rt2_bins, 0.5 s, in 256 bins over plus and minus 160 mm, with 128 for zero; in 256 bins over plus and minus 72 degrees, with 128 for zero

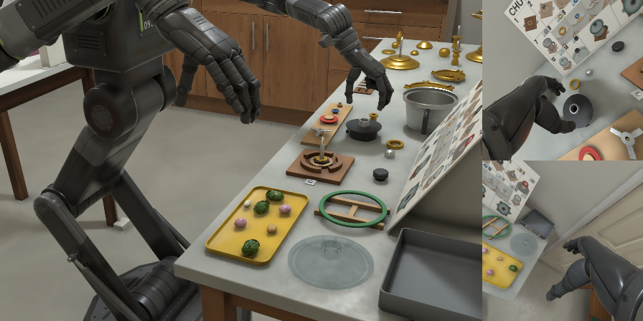R 424 -378 320, 0 0 -100, 100 0 0, 96, tips 15 -12 123, 21 106 124, 4 106 125, -13 107 122, -28 104 102. L 489 297 97, 0 0 -100, -100 9 0, 69, tips 15 -5 124, 24 -89 126, 6 -89 126, -10 -40 66, -22 -39 60. Base. Camera 766 -984 584, -40 80 -46, 90 44 -3

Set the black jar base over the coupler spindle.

0 128 128 128 128 128 128 0 128 128 128 128 128 128 128 128 128 128 128 128 128 128 128 129 128 124 128 128 128 71 128 128 128 128 128 128 128 128 128 128 128 128 128 128 128 128 128 128
